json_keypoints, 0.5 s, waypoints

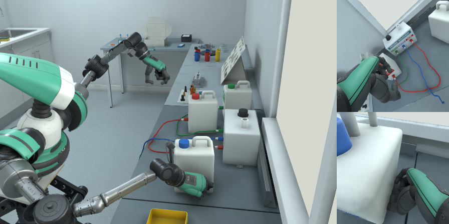R 691 -78 874, -2 53 -85, 100 4 0, 18, tips 14 26 105, 16 74 108, 7 44 74, -10 40 66, -22 40 59. L 487 317 1126, -2 3 -100, -100 0 2, 18, tips 17 -24 106, 17 -70 108, 6 -43 74, -10 -40 66, -21 -39 59. Base. Camera 748 -1001 1600, -15 90 -41, 99 15 -2
{"right": {"points": [693.4, -141.0, 976.5, 672.2, -78.7, 874.4, 710.0, -77.3, 874.4], "thumb": [13.9, 26.1, 104.7], "index": [16.3, 74.2, 107.5], "middle": [6.6, 43.5, 73.8], "ring": [-9.7, 40.2, 66.0], "little": [-21.7, 39.5, 59.1]}, "left": {"points": [489.3, 314.1, 1245.5, 468.4, 317.2, 1125.9, 506.4, 317.2, 1125.3], "thumb": [17.0, -23.9, 106.2], "index": [16.8, -70.3, 107.7], "middle": [6.4, -43.5, 74.3], "ring": [-10.1, -39.8, 66.1], "little": [-21.2, -39.5, 59.0]}, "base": [0.0, 0.0, 0.000]}

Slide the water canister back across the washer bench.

{"right": {"points": [666.5, -60.9, 977.2, 651.1, 0.9, 875.0, 671.0, 2.6, 875.0], "thumb": [18.1, 38.1, 101.5], "index": [18.8, 59.5, 102.4], "middle": [6.6, 43.6, 68.3], "ring": [-9.6, 40.2, 60.7], "little": [-20.5, 39.5, 55.7]}, "left": {"points": [487.8, 318.7, 1245.0, 467.0, 321.3, 1125.3, 505.0, 321.2, 1124.8], "thumb": [17.0, -23.8, 106.2], "index": [17.0, -70.9, 108.1], "middle": [6.4, -43.8, 74.7], "ring": [-10.3, -40.4, 66.3], "little": [-20.9, -39.5, 59.1]}, "base": [-0.2, 0.6, 0.002]}
